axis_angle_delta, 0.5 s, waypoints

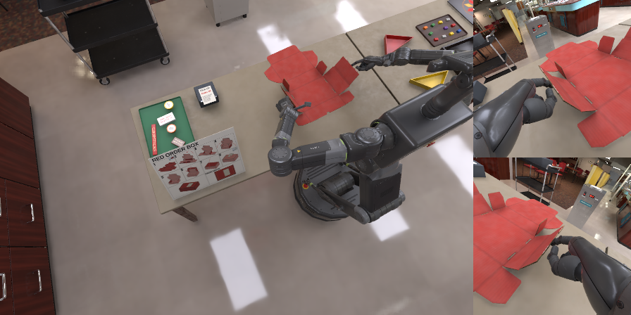R 435 -243 104, 0 35 -94, 98 19 7, 0, tips 33 78 95, 32 110 121, 5 40 64, -10 37 58, -22 38 55. L 425 246 105, 1 -35 -94, -99 15 -6, 0, tips 32 -78 94, 32 -110 121, 6 -40 64, -10 -38 59, -22 -38 54. Base. Camera -109 812 1309, 32 -14 -94, -46 -89 -3

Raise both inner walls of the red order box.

right position: -0.1 2.9 1.7; rotation: -0.81 0.23 -0.55 4.9; thumb: 0.0 0.0 0.0; index: -0.3 -0.1 0.0; middle: 0.0 0.0 0.0; ring: 0.0 0.0 0.0; little: 0.0 0.0 -0.1
left position: -0.1 -2.9 1.7; rotation: 0.81 0.22 0.54 5.0; index: -0.3 0.1 0.1; middle: 0.0 0.0 0.1; ring: 0.0 0.0 0.0; little: 0.0 0.1 0.1
base: 0.0 -0.1 0.0
